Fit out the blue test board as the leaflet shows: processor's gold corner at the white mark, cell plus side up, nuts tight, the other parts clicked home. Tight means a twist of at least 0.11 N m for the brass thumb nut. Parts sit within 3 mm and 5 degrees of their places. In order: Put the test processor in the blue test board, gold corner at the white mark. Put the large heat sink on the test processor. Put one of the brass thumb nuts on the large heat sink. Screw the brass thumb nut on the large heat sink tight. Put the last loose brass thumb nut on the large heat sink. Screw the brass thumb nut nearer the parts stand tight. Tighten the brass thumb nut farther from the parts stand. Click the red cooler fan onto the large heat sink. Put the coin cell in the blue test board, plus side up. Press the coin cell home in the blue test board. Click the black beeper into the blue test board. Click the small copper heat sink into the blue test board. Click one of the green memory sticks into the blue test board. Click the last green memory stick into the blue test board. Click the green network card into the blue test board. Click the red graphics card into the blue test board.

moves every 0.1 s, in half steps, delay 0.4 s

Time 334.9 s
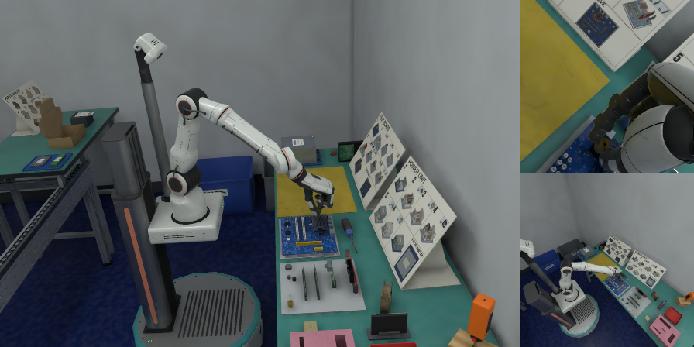C527 R536747645500600500596500527000t508554677i535575678m509563599r486558588l469558580e423637672

Rt511508497i495493496
Rt512509497i495492496
Rt511510497i495491496
Rt510511497
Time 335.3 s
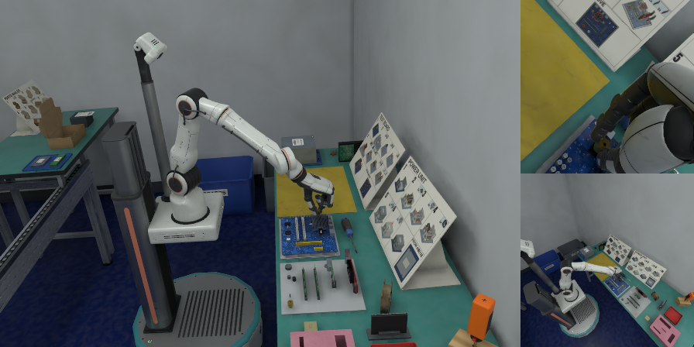C527 R536747645500600500596500527000t512552677i532577678m509563599r486558588l469558580e423637672

Rt509512497i499489497
Rt504499499i499501500
Rt503496500i499504500
Rt501496499
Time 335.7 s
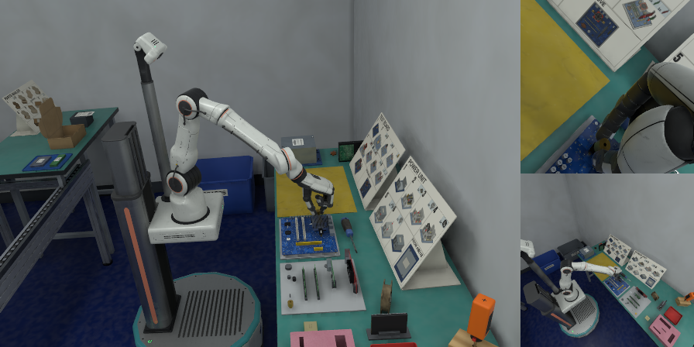C527 R536747645500600500596500527002t518548677i524581678m509563599r486558588l469558580e423637672

Rt495498500i504502500
Rt488502500i510499500
Rt485506500i513495500
Rt489508500i510493500
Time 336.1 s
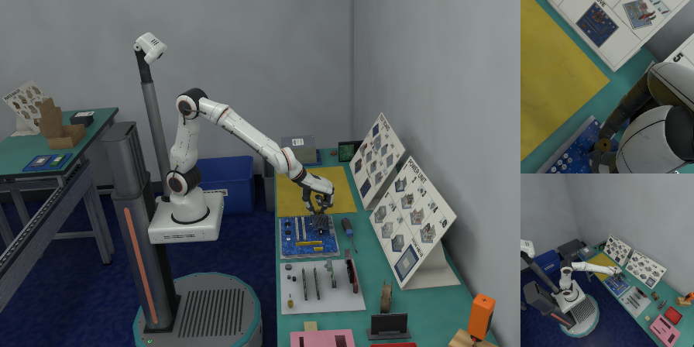C527 R536747645500600500596500527007t522545677i522584678m509563599r486558588l469558580e423637672

Rt497508500i503492499
Rt505510499i497490498
Rt509511499i495489497
Rt510507499i496493498
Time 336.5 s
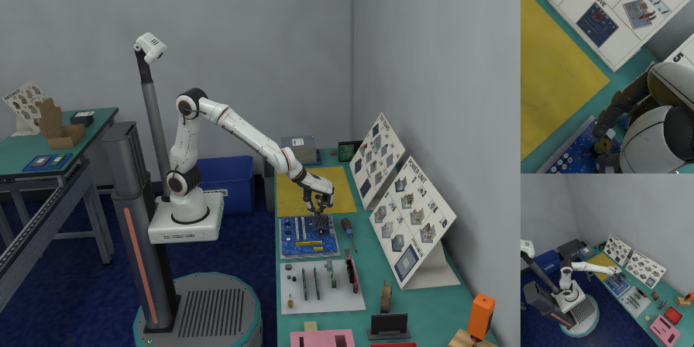C527 R536747645500600500596500527003t508548677i535581678m509563599r486558588l469558580e423637672

Rt510506499i496493497
Ri496493497
Rt511506498i496493496
Rt512507497i495493496
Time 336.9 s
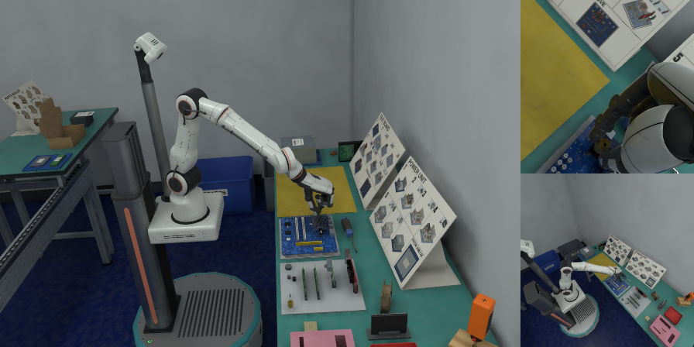C527 R536747645500600500596500527000t508554677i535575678m509563599r486558588l469558580e423637672

Rt513508497i495493496
Rt513509497i495491496
Rt511511497i496490497
Rt508512497
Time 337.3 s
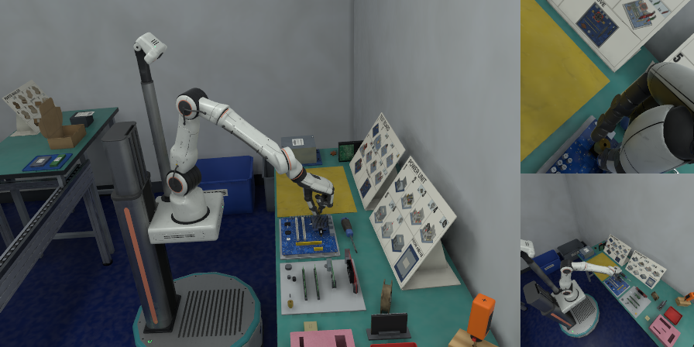C527 R536747645500600500596500527000t511552677i531577678m509563599r486558588l469558580e423637672

Rt503500500i498500500
Rt502497500i499503500
Rt501496499i499504499
Rt497497499i502503499
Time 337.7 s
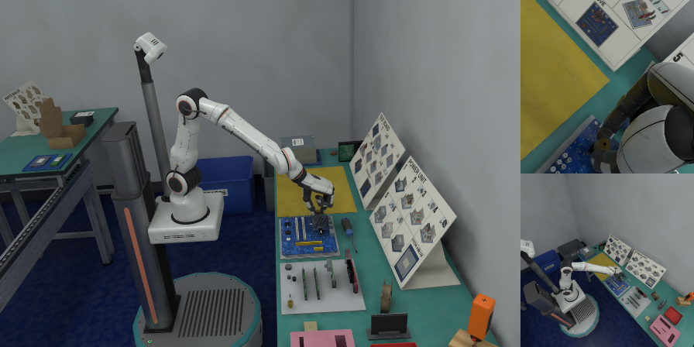C527 R536747645500600500596500527002t521548677i524581678m509563599r486558588l469558580e423637672

Rt491500500i508500500
Rt486504500i513496500
Rt487508500i512493500
Rt494508500i506493500
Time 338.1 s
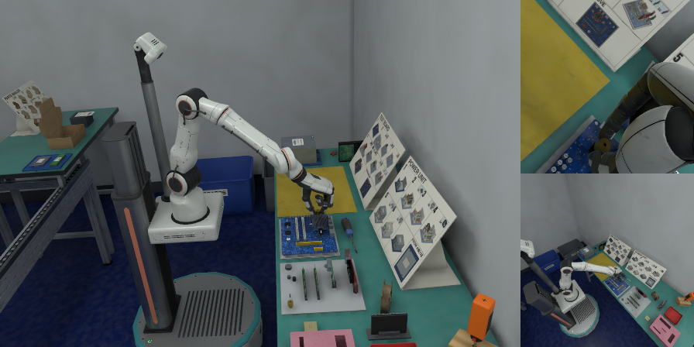C527 R536747645500600500596500527007t522545676i522584678m509563599r486558588l469558580e423637672

Rt502509500i499492499
Rt508510499i495489497
Rt509510499i495490497
Rt509506499i496494498
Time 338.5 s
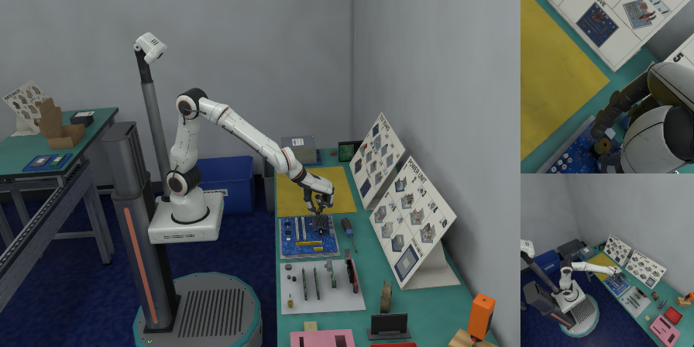C527 R536747645500600500596500527000t507550677i537579678m509563599r486558588l469558580e423637672

Rt510506499
Rt511506498i496494497
Rt511507497i495493496
Rt512507497i495493496
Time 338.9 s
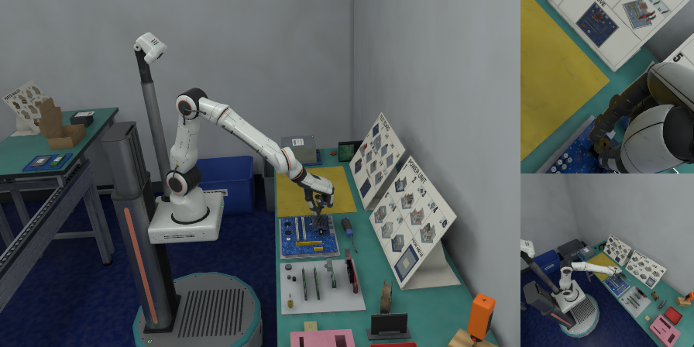C527 R536747645500600500596500527000t509554677i534575678m509563599r486558588l469558580e423637672

Rt512509497i495492496
Rt512510497i495491496
Rt511511497
Ri499489497
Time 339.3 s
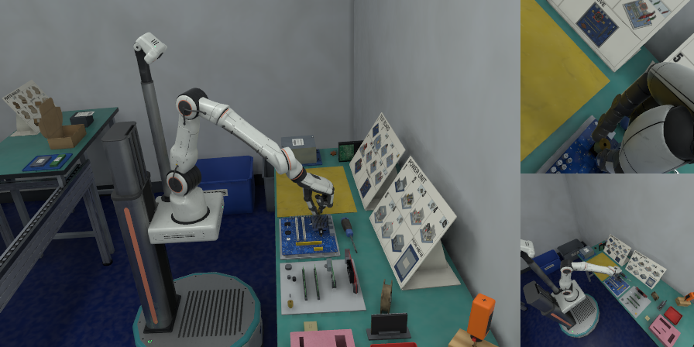C527 R536747645500600500596500527000t512551676i530578678m509563599r486558588l469558580e423637672

Rt502498500i500502500
Rt501495500i500504500
Rt499496500
Rt493498500i505502500
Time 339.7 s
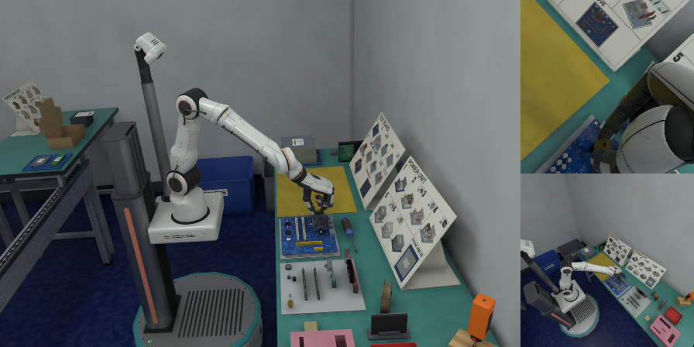C527 R536747645500600500596500527003t522548677i523581678m509563599r486558588l469558580e423637672

Rt487503500i511498500
Rt485507500i513494500
Rt491508499i509492499
Rt499509499i502492499
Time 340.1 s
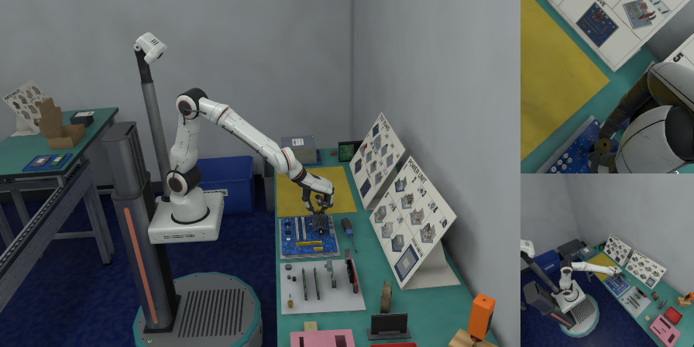C527 R536747645500600500596500527009t522544677i523585678m509563599r486558588l469558580e423637672

Rt506510499i496490498
Rt509510499i494489497
Rt510506500i496493498
Rt510506499i497494497
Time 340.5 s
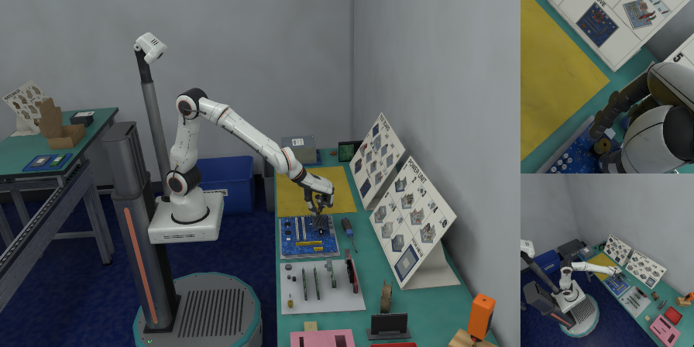C527 R536747645500600500596500527000t507551677i537578678m509563599r486558588l469558580e423637672

Ri496494497
Rt510507498i495494497
R498500500t511507497i494493496
Rt512508497i495492496
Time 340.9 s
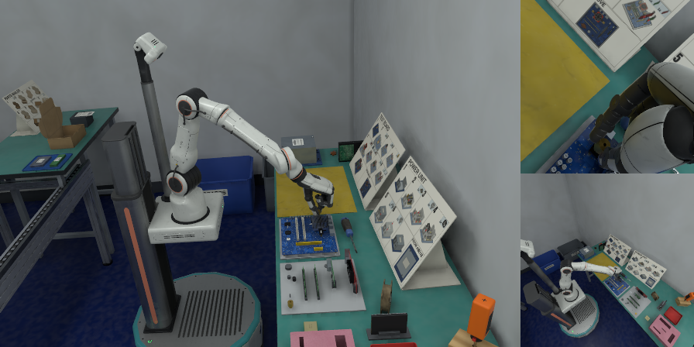C527 R536747645500600500596500527000t510553677i534575678m509563599r486558588l469558580e423637672

Rt512509497i496491497
Rt511511497i497490497
hold
Rt504500499i498500499
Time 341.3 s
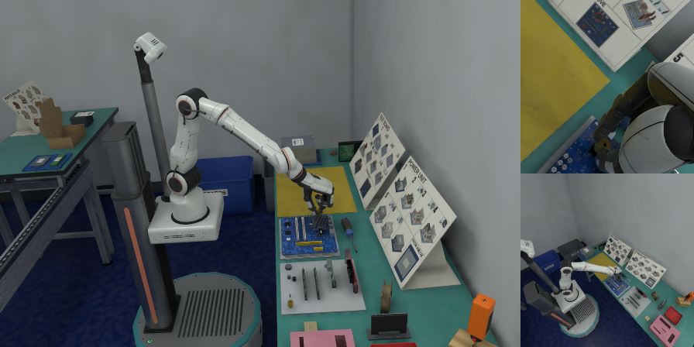C527 R536747645500600500596500527000t513550677i528579678m509563599r486558588l469558580e423637672

Rt501496499i499503499
Rt500496499i499504499
Rt496497500i503502500
Rt489501500i509499500
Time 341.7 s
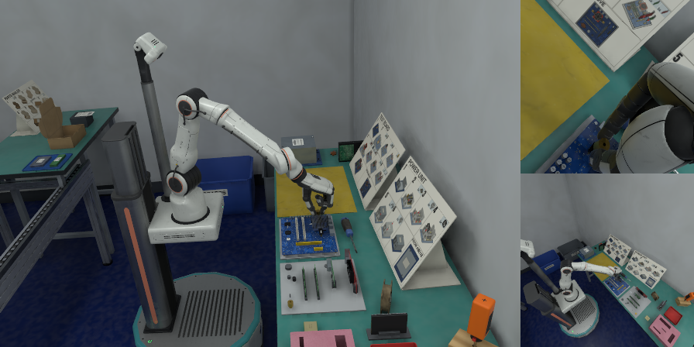C527 R536747645500600500596500527003t522548677i522581679m509563599r486558588l469558580e423637672

Rt485506500i513495500
Rt488508500i512493500
Rt496508500i505493500
Rt504509499i498491498
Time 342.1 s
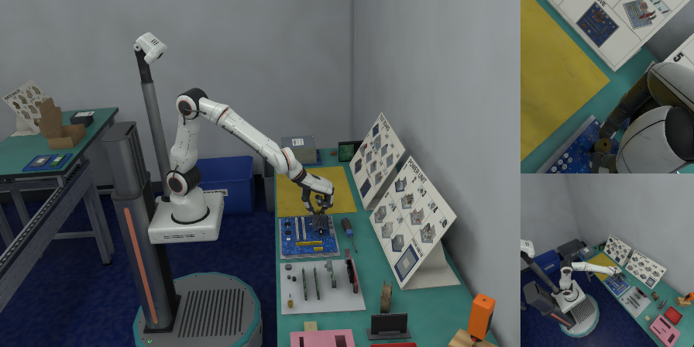C527 R536747645500600500596500527009t520544676i524585678m509563599r486558588l469558580e423637672

Rt508510499i494489497
Rt510507500i495493498
hold
Rt510506499i497494497
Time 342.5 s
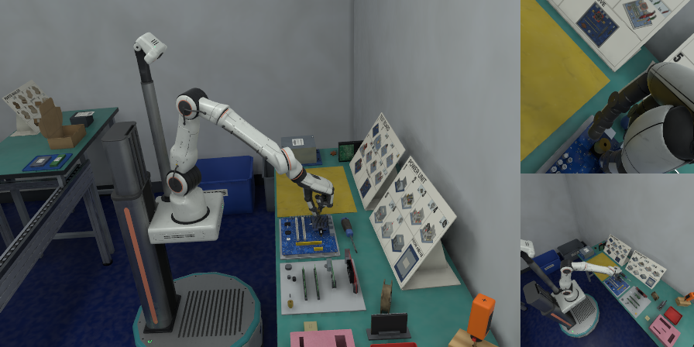C527 R536747645500600500596500527000t507553676i537577678m509563599r486558588l469558580e423637672

Rt510507498i496493497
Rt511507497i495493496
Rt511508497i494492496
Rt512509497i495492496
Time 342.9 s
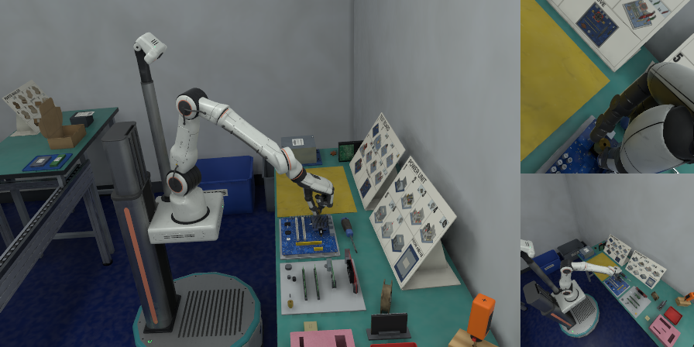C527 R536747645500600500596500527000t510553677i533576678m509563599r486558588l469558580e423637672

Rt511510497i496490497
Rt510511497
Rt505500500i498500500
Rt503498499i499502499
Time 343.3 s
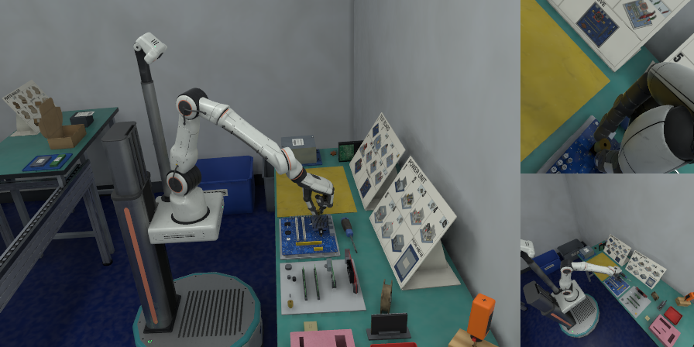C527 R536747645500600500596500527000t515549677i527580678m509563599r486558588l469558580e423637672

Rt502496499i500504499
Rt499497499i502503499
Rt492499500i507500500
Rt486504500i512496500
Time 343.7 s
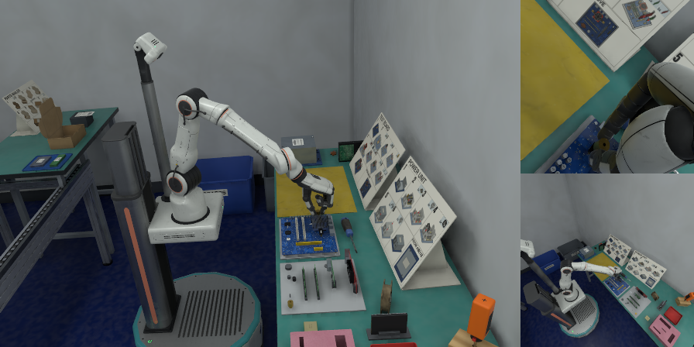C527 R536747645500600500596500527005t522547677i522582679m509563599r486558588l469558580e423637672

Rt485508500i512493500
Rt492508500i507493500
Rt501509500i500492499
Rt507510499i495490497
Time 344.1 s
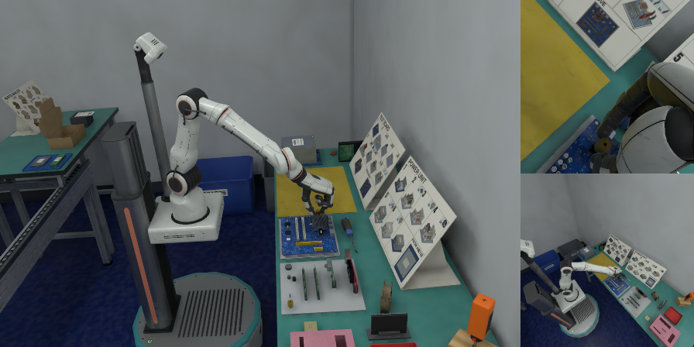C527 R536747645500600500596500527009t517544676i528585678m509563599r486558588l469558580e423637672

Rt509510499i495489497
Rt510506499i496493498
Ri496494498
Rt511506498i496494497
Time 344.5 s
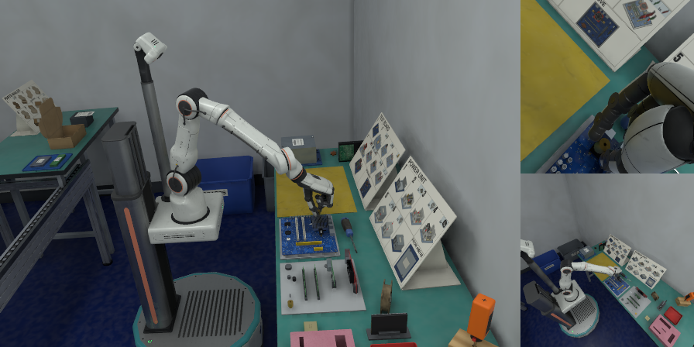C527 R536747645500600500596500527000t508553677i536575678m509563599r486558588l469558580e423637672

R498500500t510507498i495493497
Rt511508497i495493496
Rt511509497i495492496
Rt511510497i496491496
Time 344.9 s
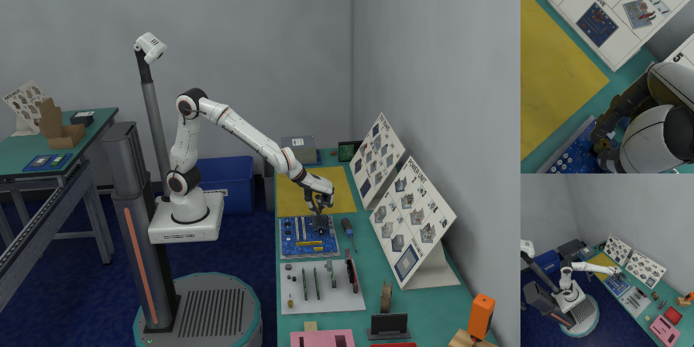C527 R536747645500600500596500527000t511552677i533576679m509563599r486558588l469558580e423637672

Rt510511497
hold
Rt504499500i499501500
Rt503496500i499504500
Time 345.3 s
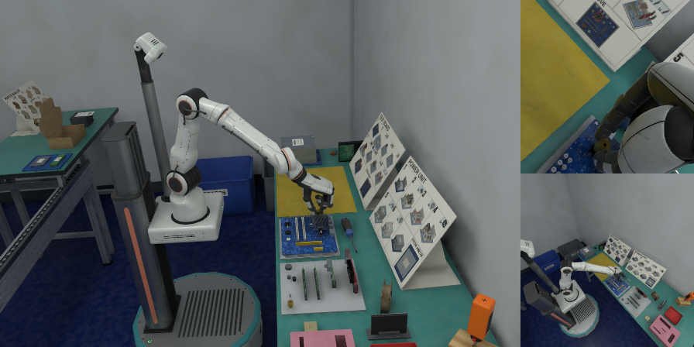C527 R536748645500600500596500527002t517549677i526580678m509563599r486558588l469558580e423637672

Rt501496499
Rt495498499i504502499
Rt488502500i510499500
Rt485506500i513495500
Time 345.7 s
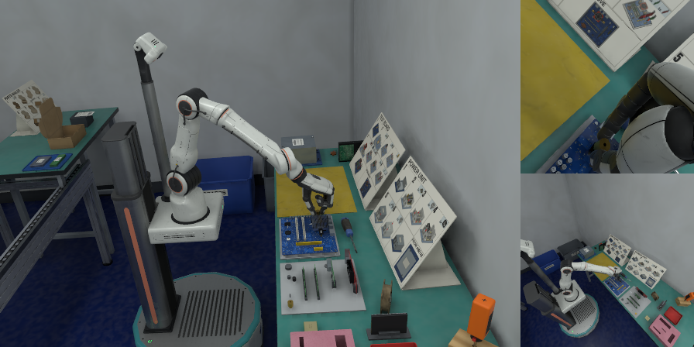C527 R536747645500600500596500527005t522547677i523582678m509563599r486558588l469558580e423637672

Rt489508500i510493500
Rt497508499i503492499
Rt505510499i497491498
Rt509510499i494489497
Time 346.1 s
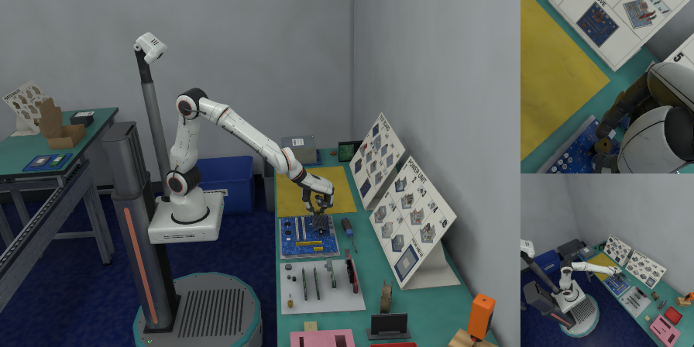C527 R536748645500600500596500527007t513545677i531584678m509563599r486558588l469558580e423637672

Rt510507500i496493498
hold
Rt510506499i496493497
Rt511506498i495493497
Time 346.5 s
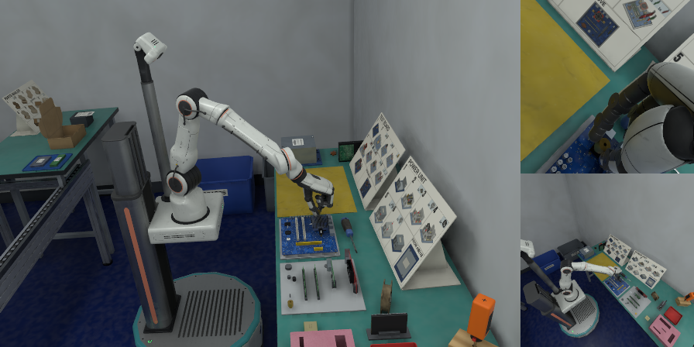C527 R536747645500600500596500527000t508554676i535575677m509563599r486558588l469558580e423637672

Rt512506497i494493496
Rt513508497i495492496
Rt513509497i495491496
Rt512511497
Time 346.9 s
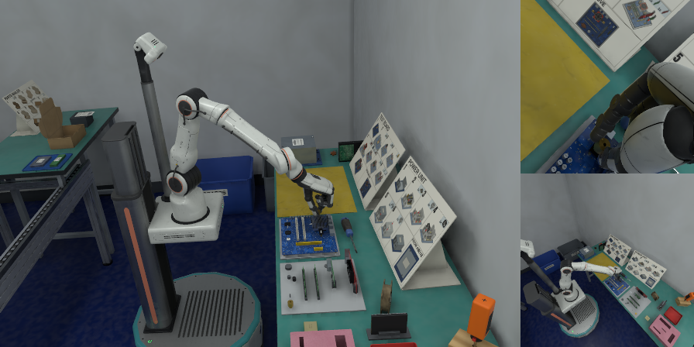C527 R536747645500600500596500527000t510553677i533577678m509563599r486558588l469558580e423637672

hold
Rt503500500i499500500
Rt502497500i499503500
Rt501496500i499504500
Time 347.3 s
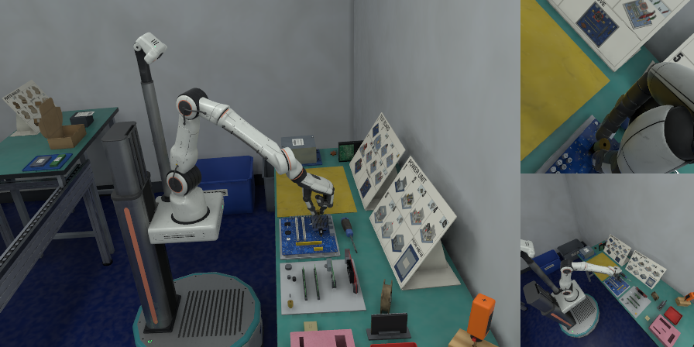C527 R536748645500600500596500527002t519548677i525581678m509563599r486558588l469558580e423637672

Rt497497499i502503499
Rt490500500i508500500
Rt486505500i513496500
Rt487508500i512493500
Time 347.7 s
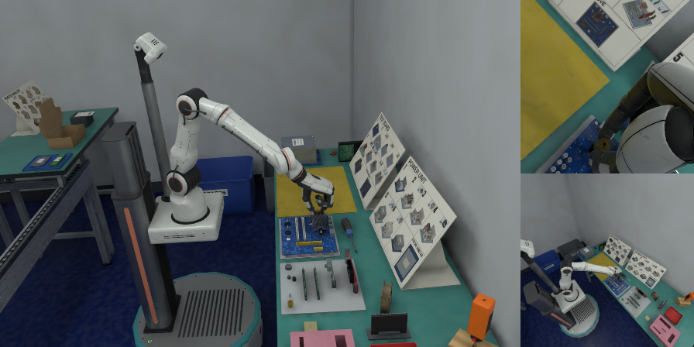C527 R536747645500600500596500527006t523546677i523583678m509563599r486558588l469558580e423637672

Rt494508499i506493499
Rt502509499i499492498
Rt508510499i495490498
Rt509510499i495490498
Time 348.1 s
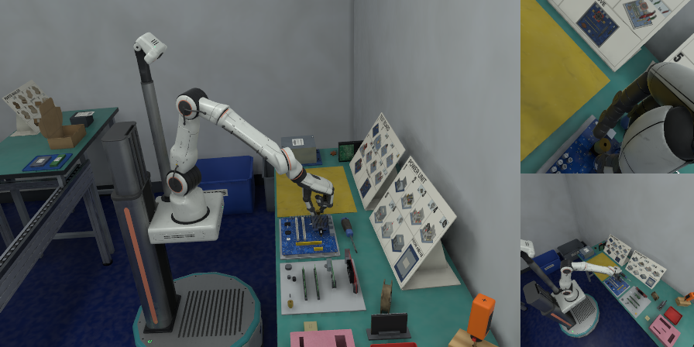C527 R536748645500600500596500527004t510547677i534582678m509563599r486558588l469558580e423637672

Rt509506499i496494498
Rt510505499i496494497
Rt511506499i496494497
Rt511507498i495494497
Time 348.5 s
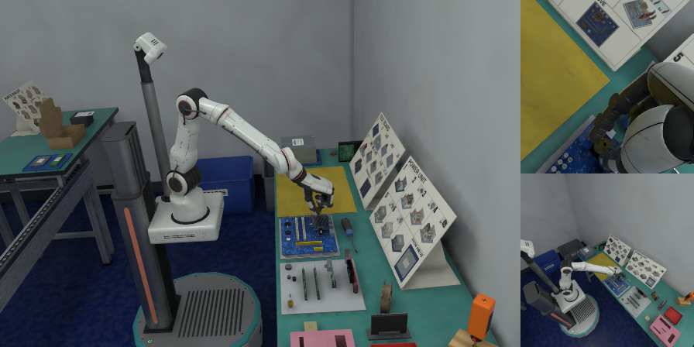C527 R536747645500600500596500527000t509554676i535575678m509563599r486558588l469558580e423637672

Rt512508497i495493496
Rt512508497i494492496
Rt512510497
Rt511511497i498490497
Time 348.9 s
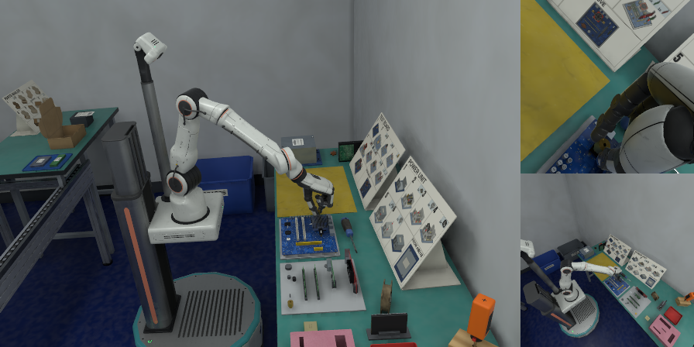C527 R536747645500600500596500527000t511552677i532577678m509563599r486558588l469558580e423637672

Ri500489497
Rt503498500i499502500
Rt501495499i499504499
Rt499496499i500504499
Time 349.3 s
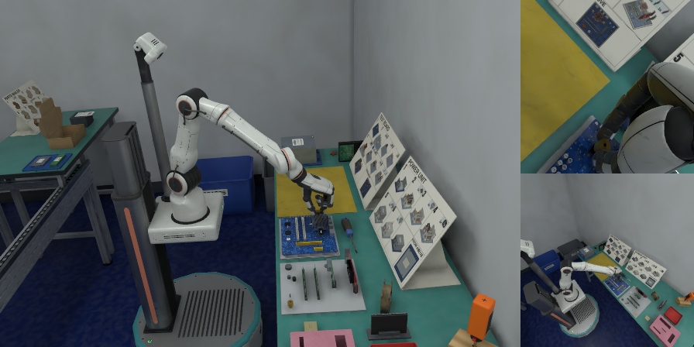C527 R536747645500600500596500527003t518548677i524581678m509563599r486558588l469558580e423637672

Rt493498500i505501500
Rt487503500i511498500
Rt485507500i513494500
Rt491508500i509493500
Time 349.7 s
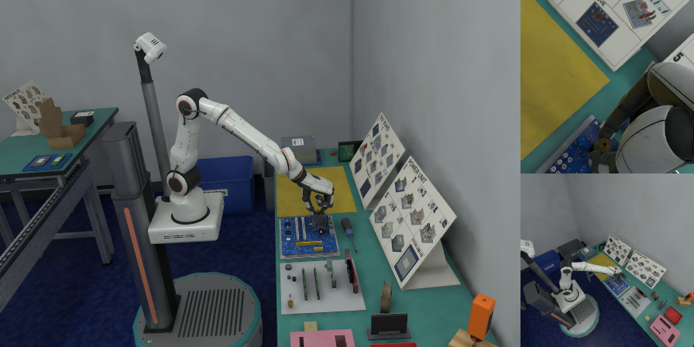C527 R536748645500600500596500527007t523545676i523584678m509563599r486558588l469558580e423637672

Rt499509499i502492499
Rt506510499i496490498
Rt509510499i494489497
Rt510506500i496493498
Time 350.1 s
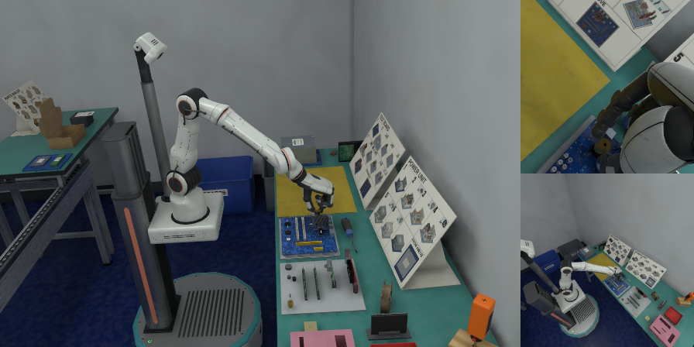C527 R536748645500600500596500527002t508548677i536581678m509563599r486558588l469558580e423637672

Ri497494498
Rt510506498i496494497
Rt510507498i495494497
Rt511507497i494493496
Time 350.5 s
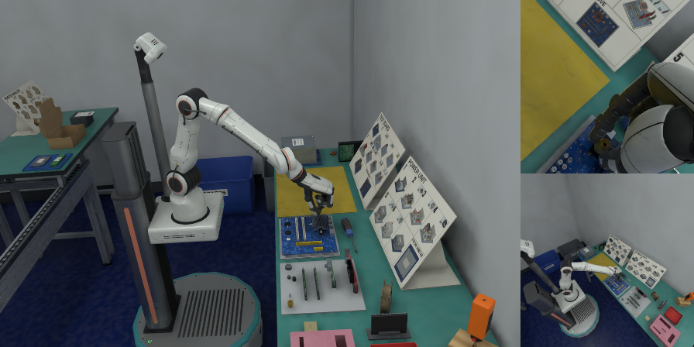C527 R536747645500600500596500527000t509554677i534575678m509563599r486558588l469558580e423637672

Rt512508497i495492496
Rt512510497i496491496
Rt511511497
Ri499489497
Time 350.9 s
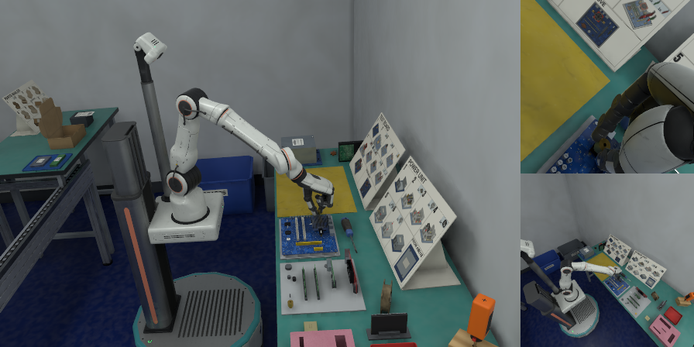C527 R536747645500600500596500527000t512551677i530578678m509563599r486558588l469558580e423637672

Rt505499500i498501500
Rt503497500i499503500
Rt500496499i499504499
Rt496498499i503502499
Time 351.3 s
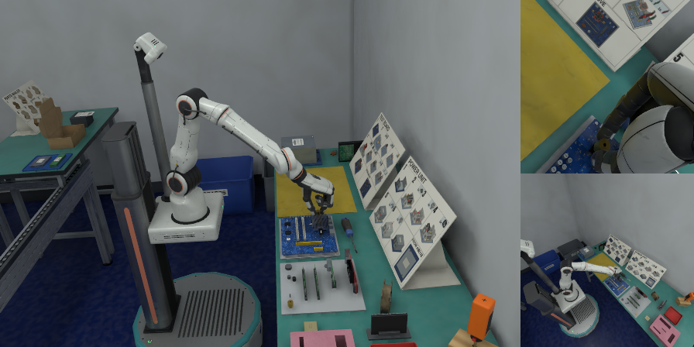C527 R536747645500600500596500527003t519548677i524581678m509563599r486558588l469558580e423637672

Rt489501500i509499500
Rt485505500i513495500
Rt488508500i512493500
Rt496508500i505493500
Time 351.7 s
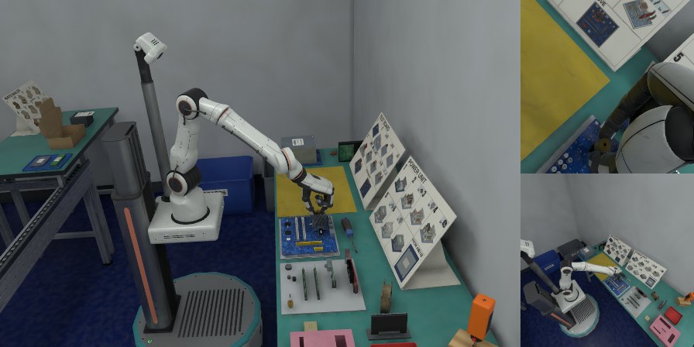C527 R536748645500600500596500527008t522544677i522584678m509563599r486558588l469558580e423637672

Rt504510499i498491498
Rt509511499i494489497
Rt510507499i495493498
hold
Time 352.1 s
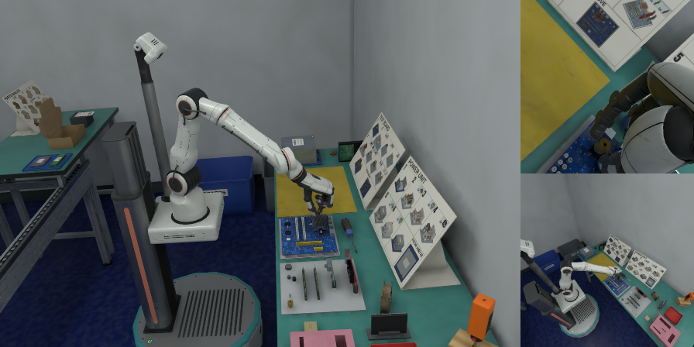C527 R536747645500600500596500527000t506550677i538579678m509563599r486558588l469558580e423637672

Rt509506499i496494498
Rt510507498i496493497
R498500500t511507497i495493496
Rt511508497i495492496
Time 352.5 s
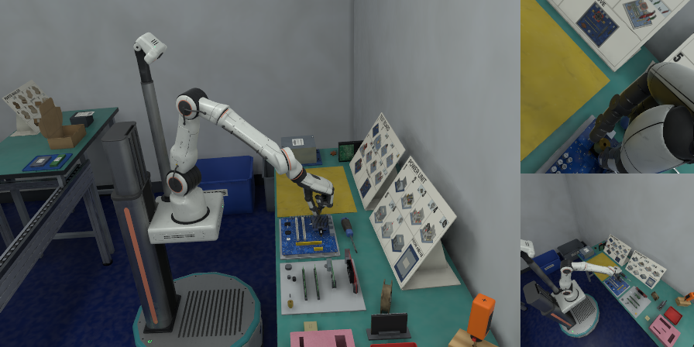C527 R536747645500600500596500527000t510553677i534575678m509563599r486558588l469558580e423637672

Rt511509497i495492496
Rt511511497i496491496
hold
Rt505500500i498500500
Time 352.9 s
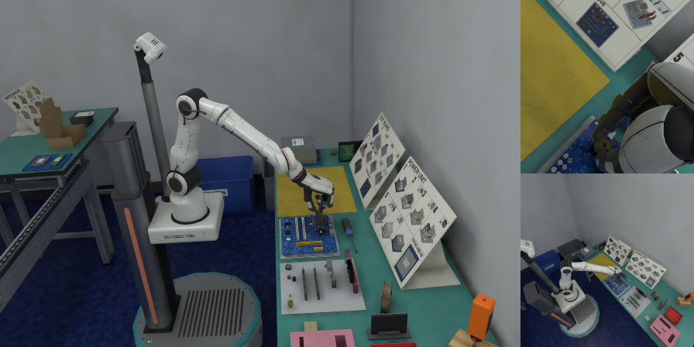C527 R536748645500600500596500527000t513550677i529579678m509563599r486558588l469558580e423637672

Rt504497499i499502500
Rt503496500i499504500
Rt499497499i502503499
Rt492500500i507501500
